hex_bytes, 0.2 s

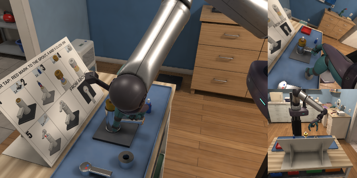R -36 466 520, -28 95 11, 42 2 91, 59, tips 15 10 124, 23 84 126, 6 84 125, -10 40 66, -21 39 59. Base. Camera 614, 0 56 83, 100 0 0

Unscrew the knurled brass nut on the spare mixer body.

94A8FB79F7C16E594E62F800800800800800800800800800800800800800800800800800800
